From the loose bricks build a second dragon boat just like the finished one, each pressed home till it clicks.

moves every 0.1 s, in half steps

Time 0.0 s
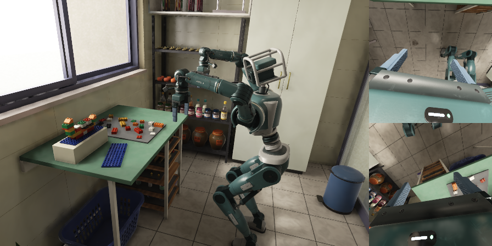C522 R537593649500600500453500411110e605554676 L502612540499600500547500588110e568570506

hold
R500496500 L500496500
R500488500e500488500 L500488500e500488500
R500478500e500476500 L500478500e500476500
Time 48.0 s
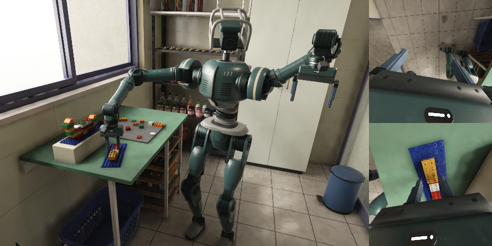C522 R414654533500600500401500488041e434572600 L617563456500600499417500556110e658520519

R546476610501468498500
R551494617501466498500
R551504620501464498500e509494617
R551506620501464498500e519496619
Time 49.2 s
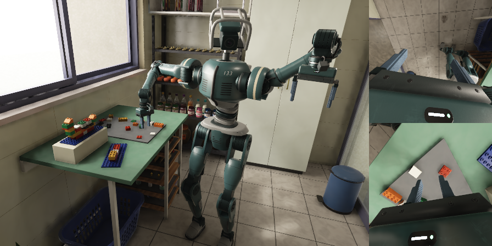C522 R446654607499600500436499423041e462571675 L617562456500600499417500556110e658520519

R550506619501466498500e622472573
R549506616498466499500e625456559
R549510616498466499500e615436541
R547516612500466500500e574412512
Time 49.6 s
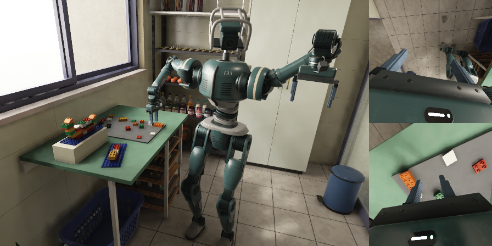C522 R456655632500600499458499409044e488561688 L617562457500600499417500556110e658520519

R538526588502474501500e520414491
R523530558502484501500e483442482
R511520528500492500500e479474488
R504508509e490496494
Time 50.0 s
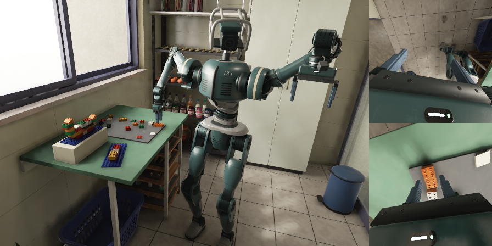C522 R462660646500600500471500404044e489548686 L617562456500600499417500556110e658520519

hold
hold
hold
hold
R497514501500498500500
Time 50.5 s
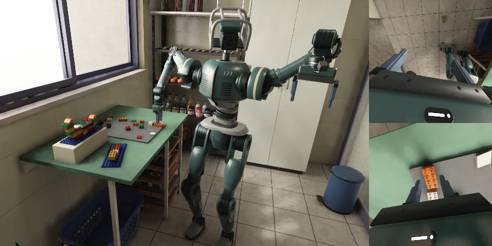C522 R462661646500600500471500404044e489548686 L617562456500600499417500556110e658520519

R495528501
R495534501
R497530501
R500518500
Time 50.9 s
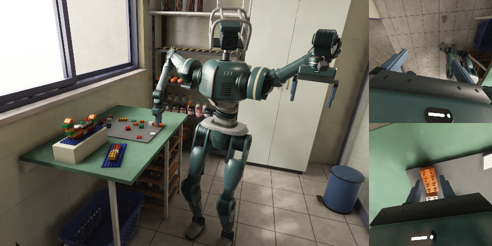C522 R461666646500600500472500404044e484553686 L617562456500600499417500556110e658520519

R502506501
hold
R500500500500500500476
hold
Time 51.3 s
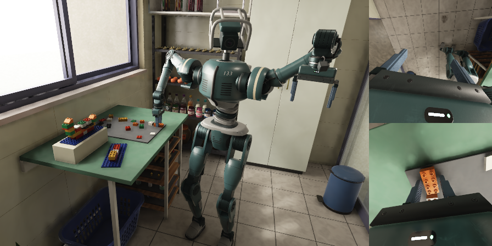C522 R461668646500600500472500404040e484553686 L617563456500600499417500556110e658520519

R500502500
hold
hold
hold
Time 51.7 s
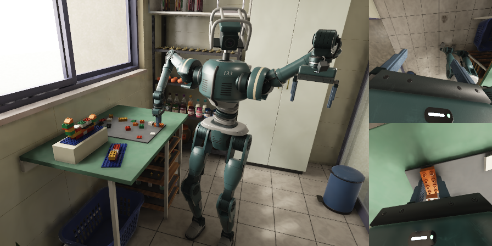C522 R461668646500600500472500404030e484553686 L617563456500600499417500556110e658520519

R498470499e518482501
R495442490500504500500e528464500
R479438454501516498500e504484498
R458452414501528498500e465522493
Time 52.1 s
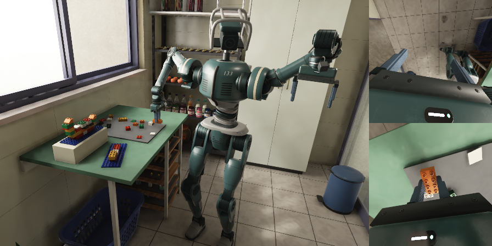C522 R458657640500600500464500407030e487549686 L618563456500600499417500556110e658520519

R447472391500534500500e429550483
R444488384500538500500e405558468
R444494384500538500500e396560451
R444496384502538501500
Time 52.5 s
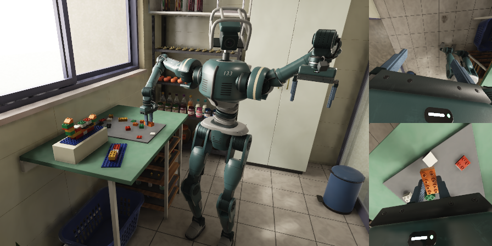C522 R446654615500600500440500420030e468561679 L617563456500600499417500556110e658520519

R444496384502538501500
R444496384500540500500
R444496384499540502500
R444494384501540503500
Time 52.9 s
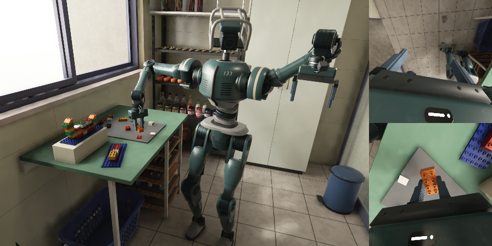C522 R434653590500600500420500441030e448568661 L617562456500600499417500556110e658520519

R444494384502538501500
R444496384500538500500
R444496384499538502500e456512391
R444496384501540503500
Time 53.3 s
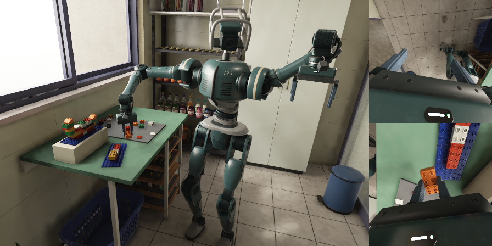C522 R423652566501600500406501466030e436573638 L617563456500600499417500556110e658520519

R441498385500540504500
R445506390499536502500
R458518414499528502500
R473528444499518502500
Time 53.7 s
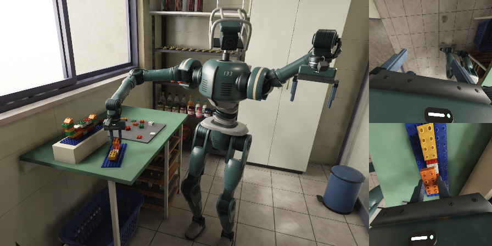C522 R413654545501600501401501490030e433576614 L617563456500600499417500556110e658520519

R485524475499508502500
R494512494
hold
hold
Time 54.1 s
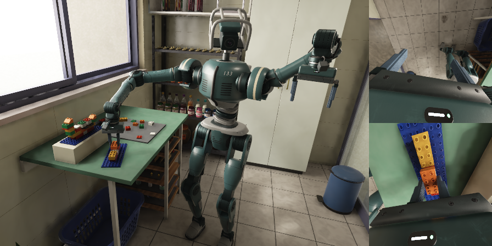C522 R412656543500600500400500492030e433578610 L617562456500600499417500556110e658520519

hold
R499506502
R498510503500502500500
R498512503
R499512502
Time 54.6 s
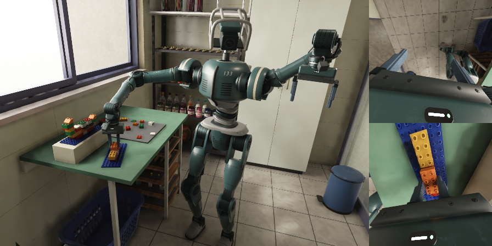C522 R411658543500600500400500493030e433578610 L617563456500600499417500556110e658520519

R501516498
R502520497
R501518498
R500514500
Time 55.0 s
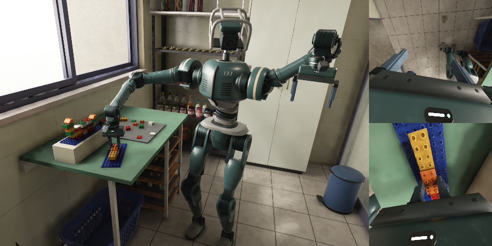C522 R412662543500600500400500493030e434580609 L617563456500600499417500556110e658520519

R499514502
R501520503
R502528504
R501536505504500498500
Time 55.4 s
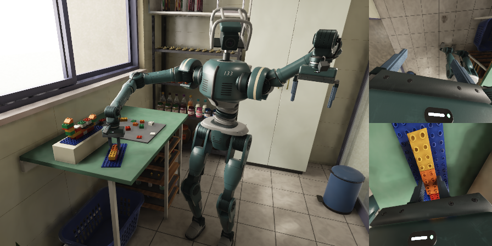C522 R411663543499600499400499492030e434581609 L618563457500600499417500556110e658520519

R503534507
hold
hold
hold
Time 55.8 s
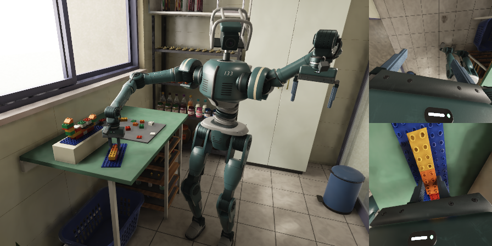C522 R411663543500600499400499492030e434581609 L618563457499600499417500556110e658520519

R502516504504500498500
R501504503503500499511
R501500503
hold
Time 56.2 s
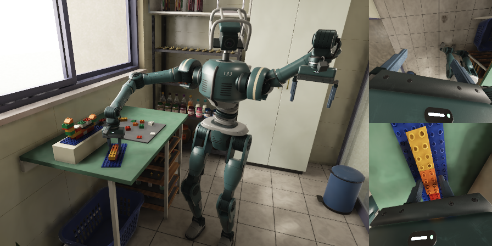C522 R411663543500600499400500492041e434581609 L617563456500600499417500556110e658521519

hold
R500494500
R500474507500504500500
R501452522500508500500
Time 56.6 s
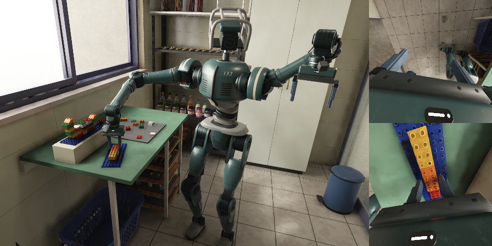C522 R412659544500600500400500494041e433580610 L617562456500600499417500556110e658520519

R502452562500520500500e496466568
R506470602501532498500
R505488622501538498500
R503498626501540498503
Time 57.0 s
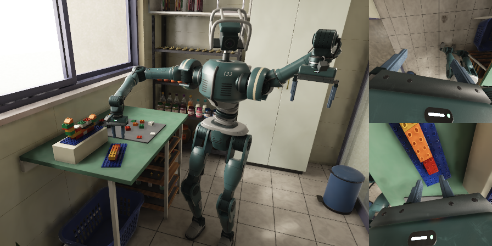C522 R412654566500600500401500517041e434574629 L617562457500600499417500556110e658521519

R499502626500540500500
R494504625500540500500
R488504624500540500500
R484502623501540498500
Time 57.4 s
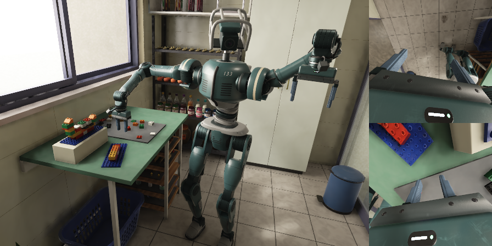C522 R411654592500600500411500545044e442571651 L617562456500600499417500556110e658521519

R478502622501540498500
R473502622500540500500
R470502622502540501500
R466502622502540501500
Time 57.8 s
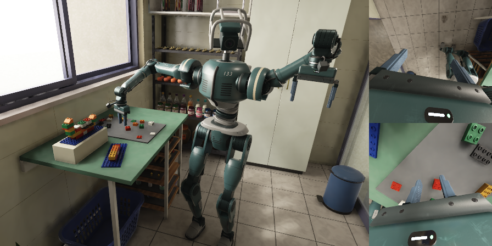C522 R405655618500600500428500570044e451567665 L617562456500600499417500556110e658521519

R464504621500540500500
R463504620500540500500e526496527
R463502620502540501500e522504522
R463502620502540501500
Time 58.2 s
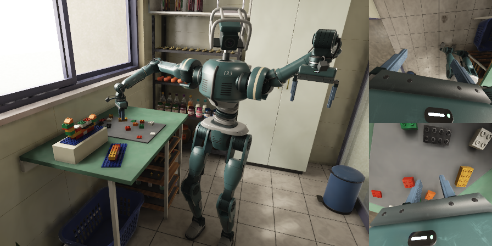C522 R397655644500600500452500588044e457566671 L617562456500600499417500556110e658520519

R465506619502538501500
R467512613502538501500
R473522587502530501500
R482528557502518501500
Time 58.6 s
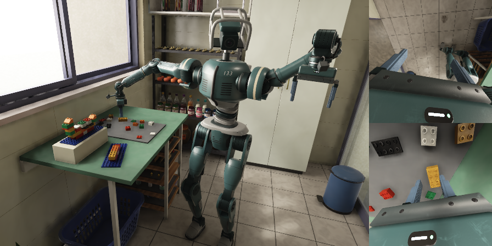C522 R391658664500600500474500596044e456567670 L617562457500600499417500556110e658520519

R489520526502508501500
hold
hold
hold
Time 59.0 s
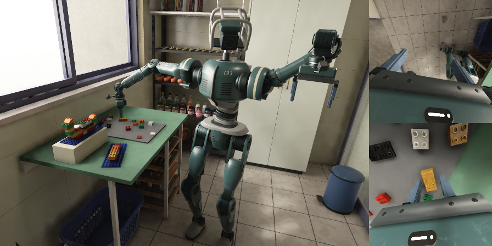C522 R390661667500600500477500597044e455568668 L617563456500600499417500556110e658520519

R505514496
R510526492500498500500
R506532494
R501530498
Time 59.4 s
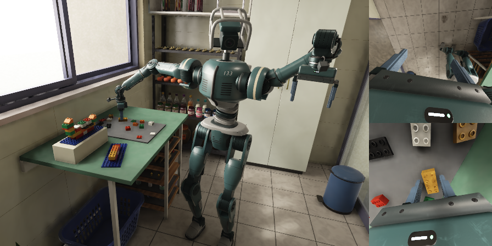C522 R391666666500600500476500597044e453569667 L617563456500600499417500556110e658520519

R500518500
R500506500
hold
R500500500500500500476
hold
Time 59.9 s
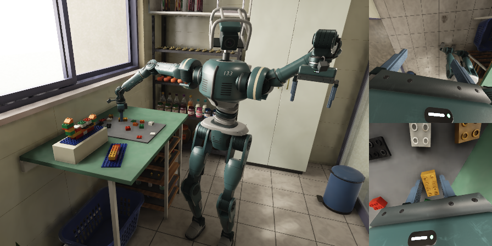C522 R391668666500600500476500597042e452569666 L617563456500600499417500556110e658520519

R500502500
hold
hold
hold
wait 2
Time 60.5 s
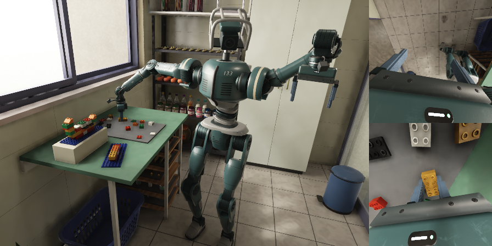C522 R391668666500600500476500597030e452569666 L617563456500600499417500556110e658520519

R503478490500498500500
R506454475498492499500e527492528
R510450441498478499500e526492527
R517462403500464500500
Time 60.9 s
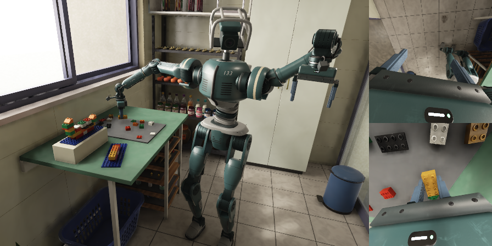C522 R393659657500600500465500594030e456568670 L618562457500600499417500556110e658520519

R520476381500458500500
R521488380499456497500
R521492380499456497500
R521492380498456499500
